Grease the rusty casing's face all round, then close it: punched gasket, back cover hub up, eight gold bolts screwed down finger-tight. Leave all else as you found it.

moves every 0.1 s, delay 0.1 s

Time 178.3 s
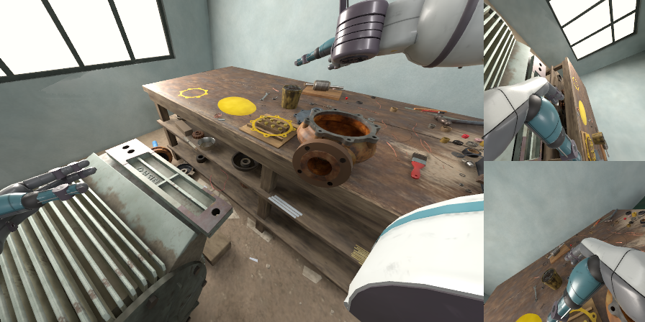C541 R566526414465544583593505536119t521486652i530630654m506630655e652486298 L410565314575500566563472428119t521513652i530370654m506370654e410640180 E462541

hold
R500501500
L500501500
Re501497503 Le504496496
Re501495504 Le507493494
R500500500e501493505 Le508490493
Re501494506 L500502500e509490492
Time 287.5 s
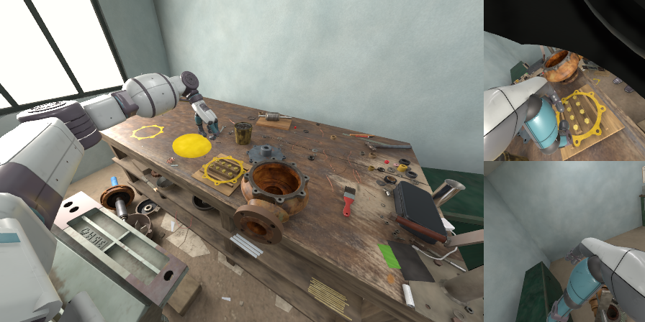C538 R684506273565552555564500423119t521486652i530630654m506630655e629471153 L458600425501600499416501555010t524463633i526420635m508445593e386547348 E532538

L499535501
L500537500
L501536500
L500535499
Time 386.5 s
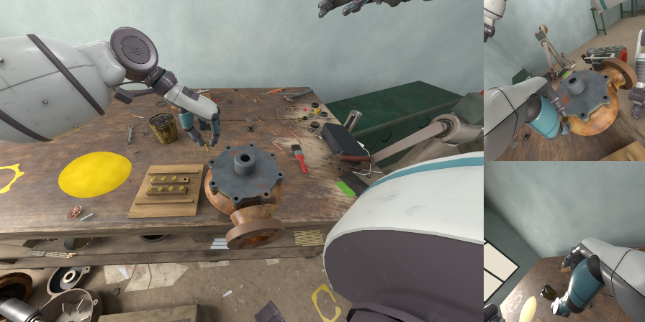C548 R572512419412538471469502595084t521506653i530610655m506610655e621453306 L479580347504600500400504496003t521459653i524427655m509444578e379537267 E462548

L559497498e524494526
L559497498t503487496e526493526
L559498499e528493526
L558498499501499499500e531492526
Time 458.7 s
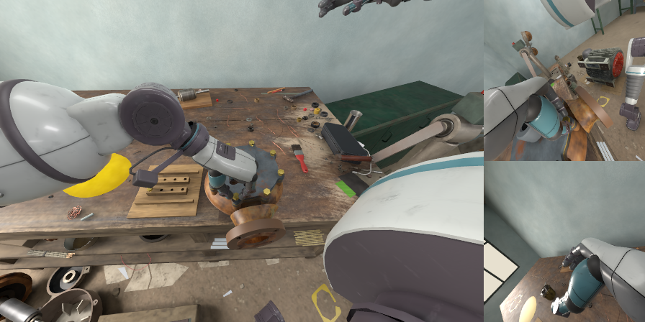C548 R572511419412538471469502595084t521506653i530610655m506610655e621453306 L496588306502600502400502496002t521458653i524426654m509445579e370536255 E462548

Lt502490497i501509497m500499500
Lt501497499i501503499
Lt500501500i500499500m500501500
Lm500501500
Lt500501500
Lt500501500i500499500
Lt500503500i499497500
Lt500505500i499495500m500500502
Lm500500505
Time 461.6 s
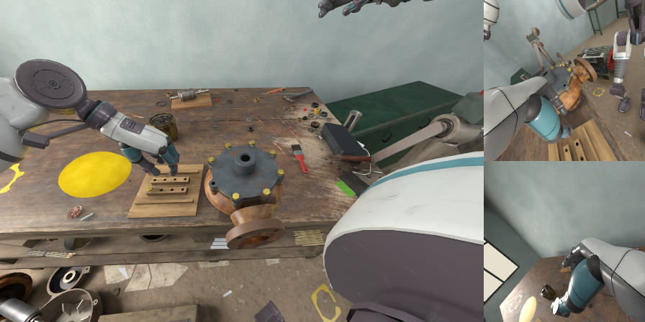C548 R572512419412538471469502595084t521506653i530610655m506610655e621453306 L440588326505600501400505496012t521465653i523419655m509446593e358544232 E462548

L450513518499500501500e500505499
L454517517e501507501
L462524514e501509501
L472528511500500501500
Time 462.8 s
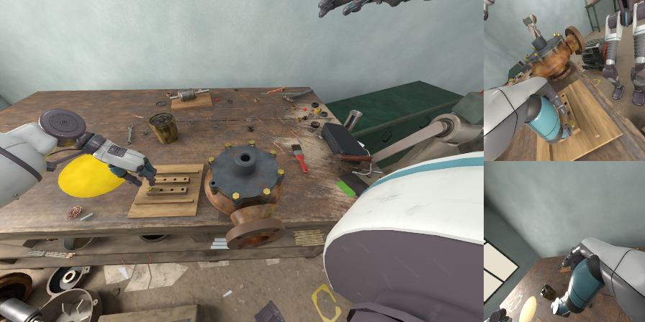C548 R572511419412538471469502595084t521506653i530610655m506610655e621453306 L413620335505600500400505496012t522465653i523419655m509446593e360559231 E462548

hold
hold
L500506500
L500513500
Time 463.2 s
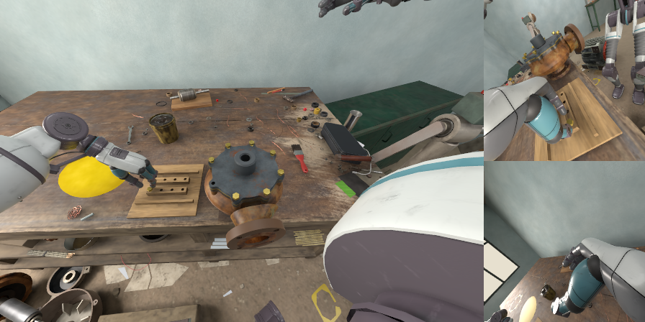C548 R572511419412538471469502595084t521506653i530610655m506610655e621453306 L413620335505600500400505496012t522465653i523419655m509446593e360559231 E462548

L500516500
L500513500
L500508500
hold
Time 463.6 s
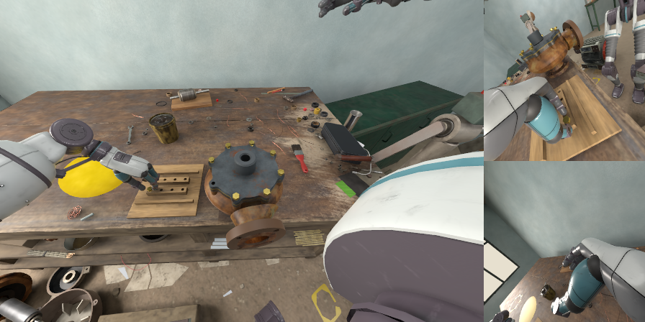C548 R572511419412538471469502595084t521506653i530610655m506610655e621453306 L413626335505600500400505496012t522465653i523419655m509446593e361562231 E462548

L500501500500500500500
hold
Li500499500
Lt500497500i500502500
Lt500495500i501504500
hold
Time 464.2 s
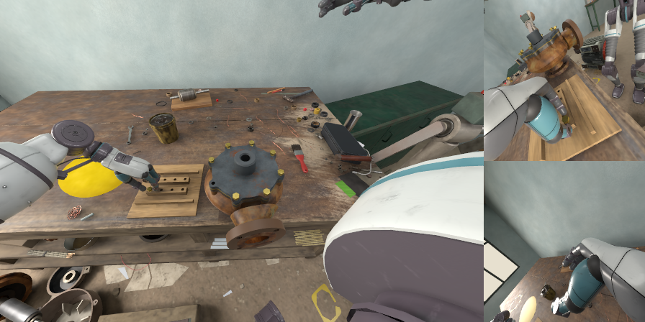C548 R572511419412538471469502595084t521506653i530610655m506610655e621453306 L413626335505600500400505496010t522463653i523420655m509446593e361562232 E462548

Lt500496500i501505500
Lt500496500i500505500
Lt500496500i500505500
Lt500501500i501506500
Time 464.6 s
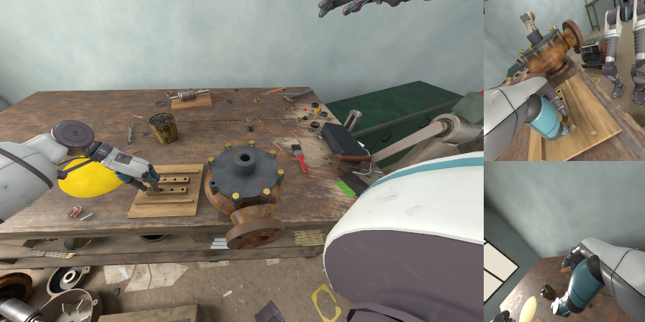C548 R572511419412538471469502595084t521506653i530610655m506610655e621453306 L413626335505600500400505496004t522459653i524423655m509446593e361562232 E462548

Lt500496499i501505499
Lt501491497i502510496m500500497
Lt501486496i502513495m500501496
L499500500i502512496
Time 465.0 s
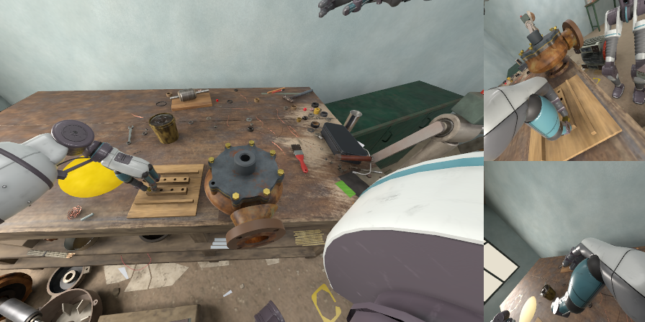C548 R572511419412538471469502595084t521506653i530610655m506610655e621453306 L413626335505600500400505496002t521458653i524426655m509446591e361562232 E462548

L499495500i502512496m500500496
L499487500t502487496m500500496e498491500
L500478501m500500496e498487501
L502473500m500500496e498487501
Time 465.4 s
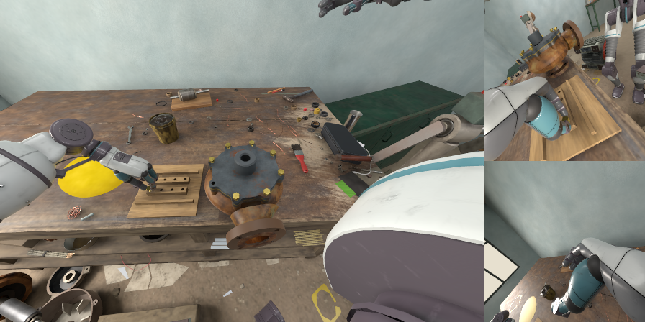C548 R572511419412538471469502595084t521506653i530610655m506610655e621453306 L413623335505600500400505496001t521458653i524426655m509446586e360559231 E462548

L506474498e498488500
L516475495m500500496e498488501
L530474492e498488501
L542474489e499489502
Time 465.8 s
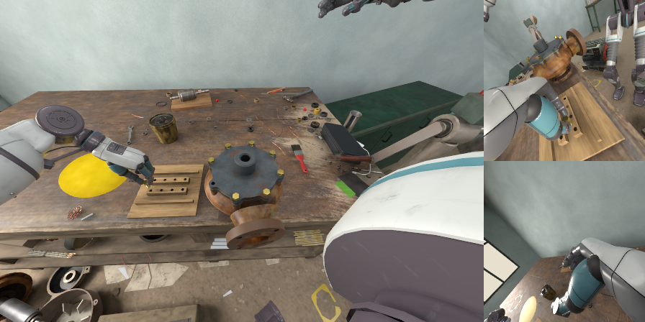C548 R572512419412538471469502595084t521506653i530610655m506610655e621454306 L417612334505600500400505496001t521457653i524426655m509446582e359555232 E462548

L547472488m500499498e500488504
L548473488e501488506
L548474488e502488509
L547474488t503488496m500499499e503489510
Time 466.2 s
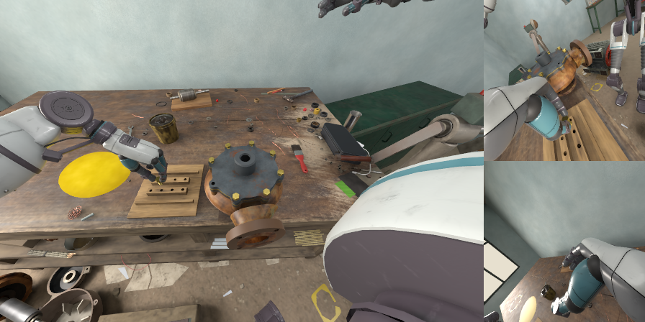C548 R572512419412538471469502595084t521506653i530610655m506610655e621454306 L436601329504600500400504496001t521457653i524426655m509445579e359549234 E462548

L547473488e504488512
L547473488e505487514
L547473487e506486516
L547473488e507485517
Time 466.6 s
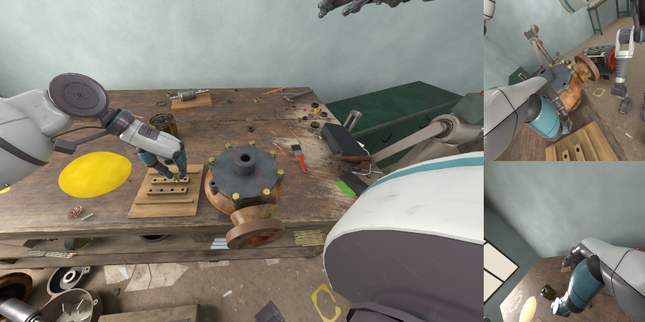C548 R572512419412538471469502595084t521506653i530610655m506610655e621454306 L455590324504600500400504496002t522458653i524426655m509445579e362543240 E462548

L547474488e509484519
L542478490e509486518
L535484491e508489515
L525492493501500499500
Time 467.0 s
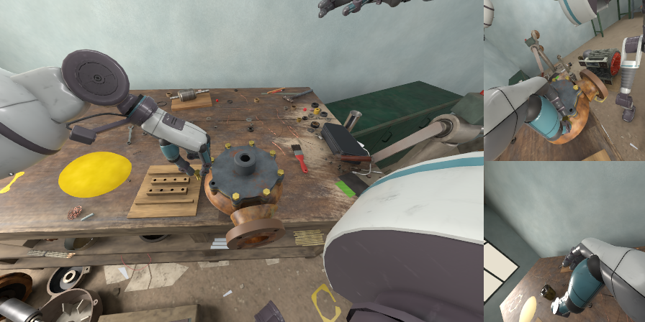C548 R572512419412538471469502595084t521506653i530610655m506610655e621453306 L473581320504600499400504496002t522458653i524426655m509445579e365537248 E462548

L516503496
L508508498
L503505499
L500501500
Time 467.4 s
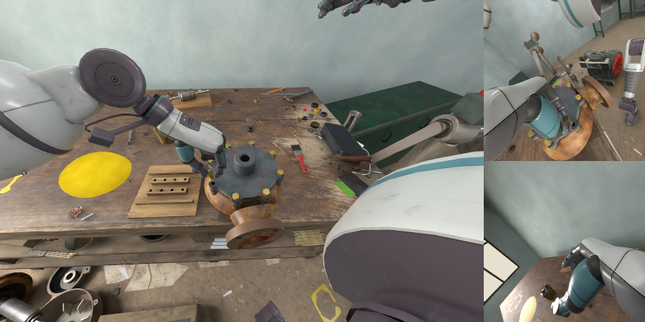C548 R572512419412538471469502595084t521506653i530610655m506610655e621454306 L479581318505600500400505496002t522458653i524426655m509445579e366538249 E462548

hold
hold
hold
hold
L500503499500500501500
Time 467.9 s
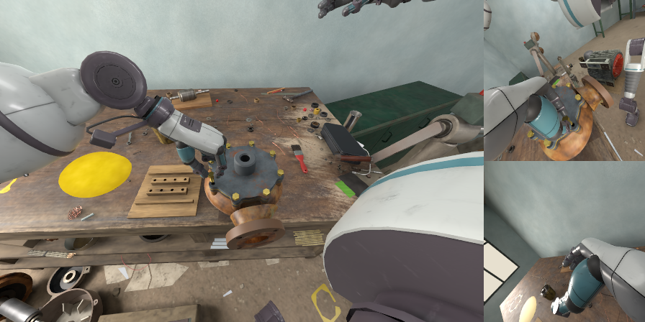C548 R572512419412538471469502595084t521506653i530610655m506610655e621454306 L479581318505600500400505496002t522458653i524426655m509445579e366538249 E462548

L501507499501500502500
L501508499t503487497
L500508500
hold
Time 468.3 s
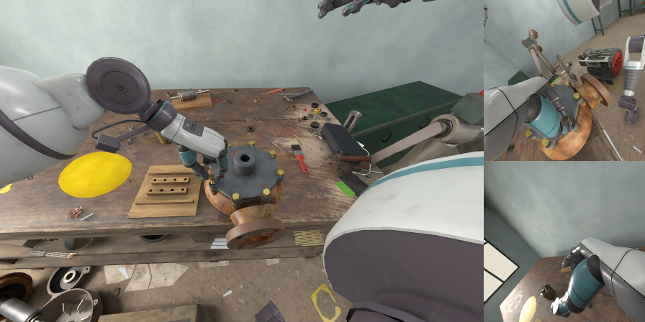C548 R572512419412538471469502595084t521506653i530610655m506610655e621454306 L479584318503600501400503496002t522458653i524426655m509445579e366539249 E462548

hold
hold
hold
L500504499
L500508500
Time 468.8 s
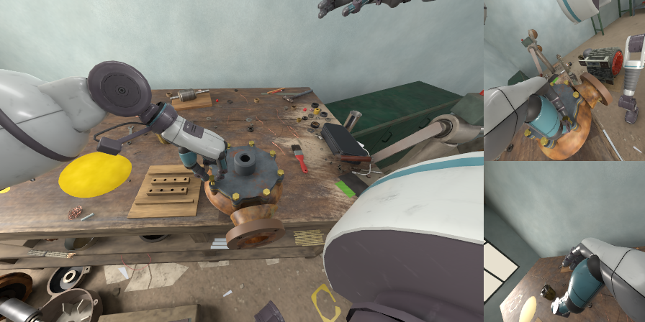C548 R572512419412538471469502595084t521506653i530610655m506610655e621454306 L479585318503600501400503496002t522458653i524426655m509445579e366539249 E462548

L500510500
L500507500
L500504500
hold
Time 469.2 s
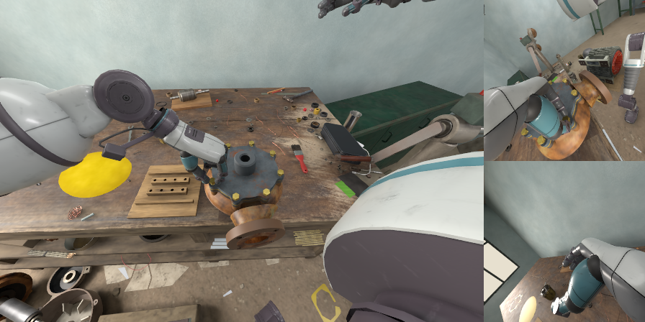C548 R572512419412538471469502595084t521506653i530610655m506610655e621454306 L479588318503600501400503496002t522458653i524426655m509445579e366541249 E462548

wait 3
Lt502493498i501506498
Lt500501500i500501500
Li500499500
Lt500501500
Li500499500
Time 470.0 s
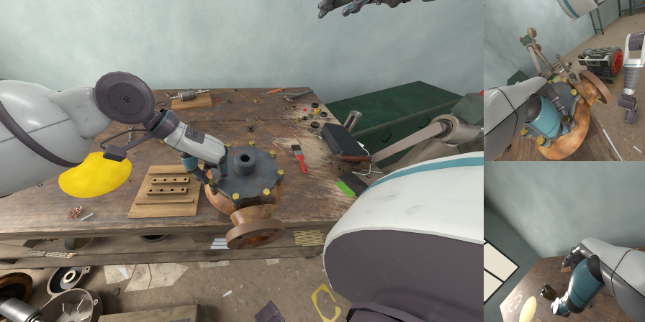C548 R572512419412538471469502595084t521506653i530610655m506610655e621454306 L479588318503600501400503496005t522460653i524423655m509445579e366541249 E462548

Lt500501500
Lt500505500i499495500m500500501
Lt500508500i499494500m500501507
Lt500505500m500502509
Li499499500m500502509
Lm500502505
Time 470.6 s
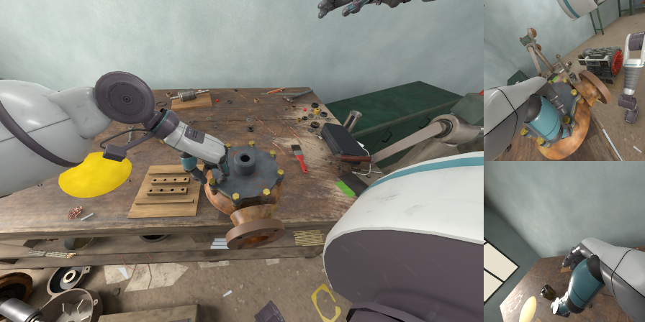C548 R572512419412538471469502595084t521506653i530610655m506610655e621454306 L479588318503600501400503496014t522466653i523418655m509446586e366541249 E462548

Lm500500503
L500499500m500500503e500495501
L501496500m500499502
L500490500m500499502
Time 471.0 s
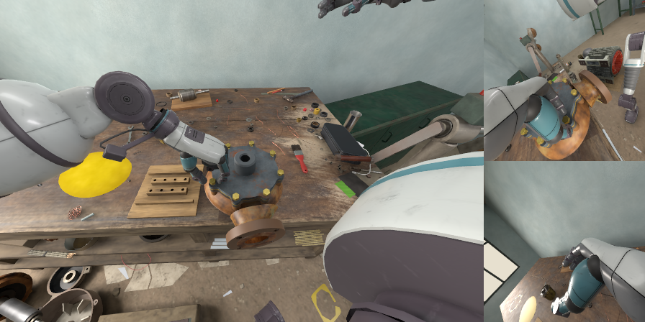C548 R572512419412538471469502595084t521506653i530610655m506610655e621453306 L479587318503600501400503496013t522466653i523418655m509447591e366540249 E462548

L500483500
L500479500500500501500m500499502
L501477500499500502500
L501477500499500502500e503481504
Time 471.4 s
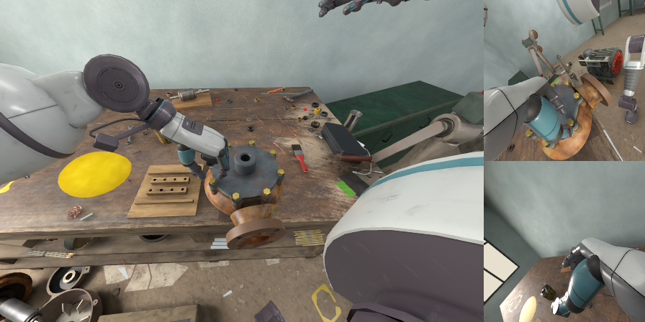C548 R572511419412538471469502595084t521506653i530610655m506610655e621453306 L480580318503600501400503496013t522466653i523419655m509446593e367535250 E462548

L500477501499500502500
L500482500499500502500
L500491500
hold
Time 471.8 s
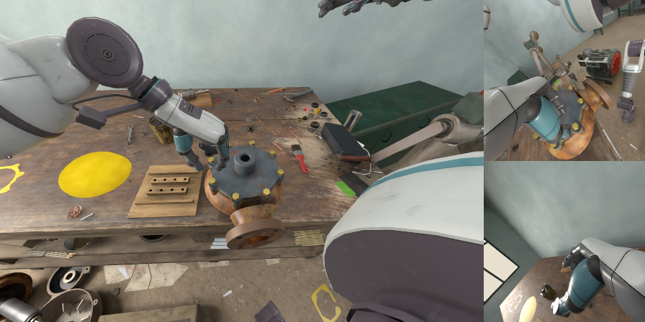C548 R572512419412538471469502595084t521506653i530610655m506610655e621453306 L480572318500600500400500496013t522466653i523419655m509446593e368530251 E462548

hold
Li500499500
Lt518492500i500490501m499499503
Lt548471490i500454497m497485539
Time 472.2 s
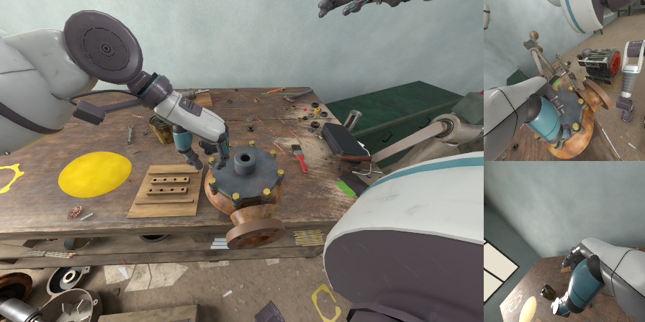C548 R572512419412538471469502595084t521506653i530610655m506610655e621453306 L480572318500600500400500496013t525465654i523416655m509446594e368530251 E462548

Lt561449472i505426482m495432562
Lt545433453i512423467m495378534
Lt505430445i511453472m500381492
Lt489454463i510480484
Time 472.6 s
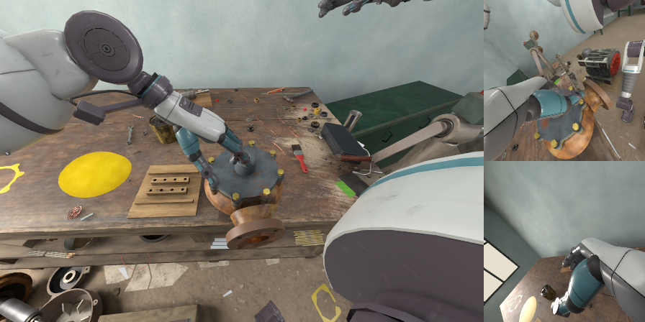C548 R572512419412538471469502595084t521506653i530610655m506610655e621453306 L480572318500600500400500496042t590395609i532332629m503334645e368530252 E462548

Lt491481483i505492493m503485489
Lt500502502i498509509m501508507
Lt498518513i489545530m499558526
Lt485534517i488586534m500609502
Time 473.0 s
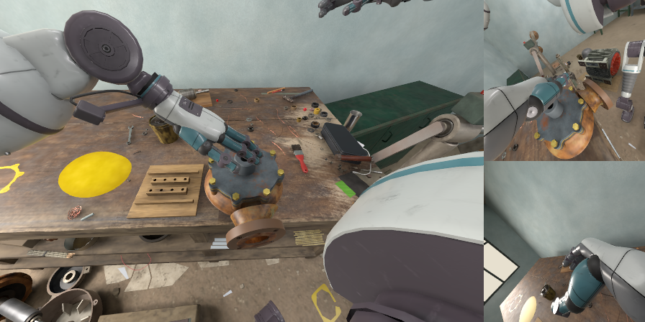C548 R572512419412538471469502595084t521506653i530610655m506610655e621453306 L480572318500600500400500496024t579381599i532340637m506332644e368530252 E462548

Lt469548510i494598518m502611462
Lt460551495i499566503m503570443
Lt468538492
Li500507498m501505486
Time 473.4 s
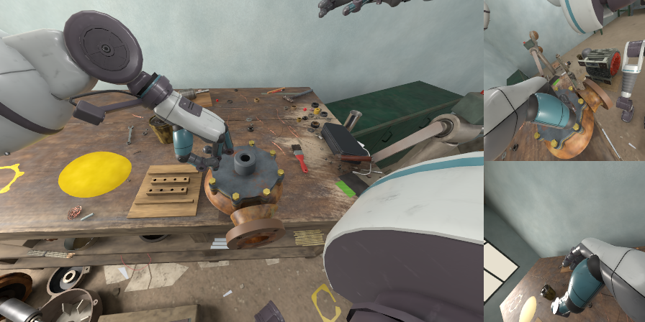C548 R572512419412538471469502595084t521506653i530610655m506610655e621453306 L480572318500600500400500496000t542438607i525435655m508444601e368530252 E462548

Lt489505495i501505499m501501492
L500501501t497501496
L501505504499500497500t498501498i501504499m500500496
L502512508498500494500t498501498
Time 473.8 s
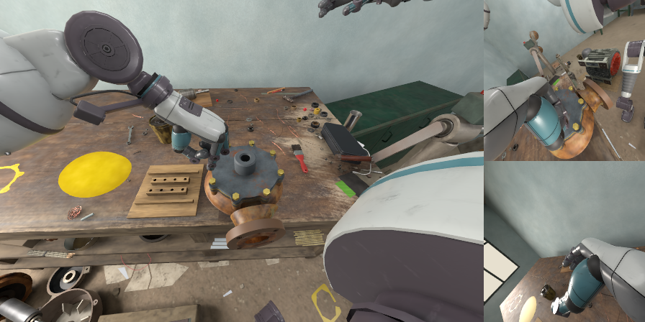C548 R572512419412538471469502595084t521506653i530610655m506610655e621453306 L480573319501600499400501496000t531445602i526439654m509445593e368531252 E462548

L503520513498500490500t499500498i500502499
L504525516497500488500e502536502
L503525513498500491500
L502520508499500495500
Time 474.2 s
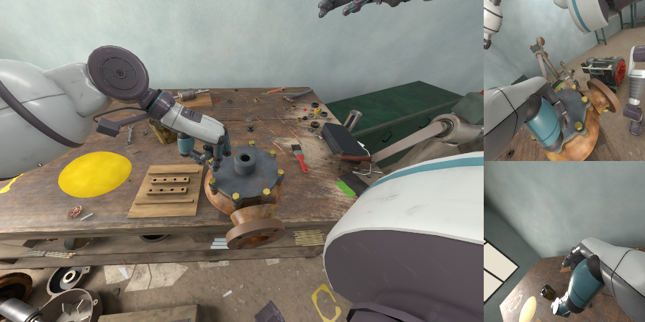C548 R572512419412538471469502595084t521506653i530610655m506610655e621453306 L482582324515599495401515496000t530445600i526441653m508445593e369544252 E462548

L501511502500500498500i500501500
L501504500500500499500i500502500
Li500501500
Li500499500
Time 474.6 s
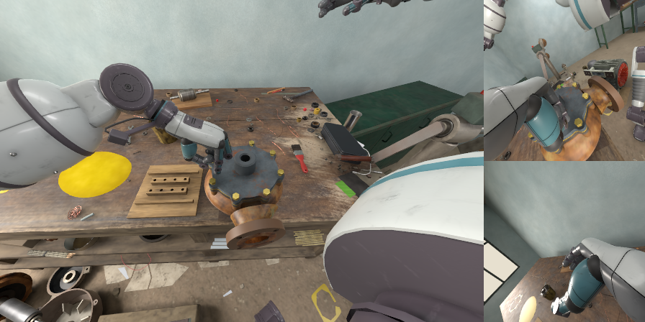C548 R572512419412538471469502595084t521506653i530610655m506610655e621453306 L482585325517598495401517496000t530446600i526441653m508445593e369547253 E462548

hold
hold
L499505500
L499509500
L499510500
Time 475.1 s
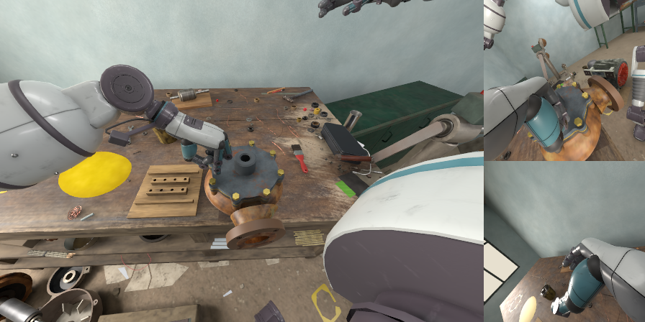C548 R572512419412538471469502595084t521506653i530610655m506610655e621453306 L482587325517599495401516496000t530446600i526441653m508445593e369548252 E462548

L500506499
L497503494
L495501488
L496500482e492497487
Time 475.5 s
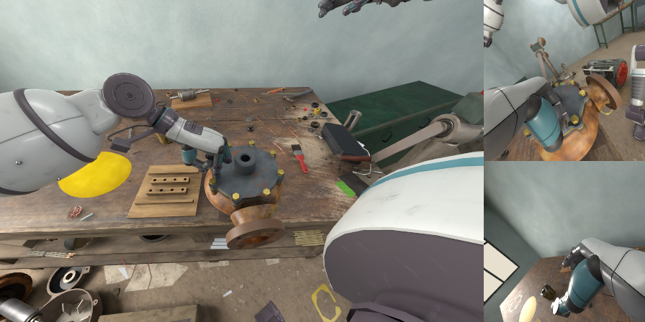C548 R572512419412538471469502595084t521506653i530610655m506610655e621453306 L481588322517599495401516496000t530446600i526440654m508445593e367550250 E462548

L499500478
L501500477i501504499
L499500481i501506498
L488499489
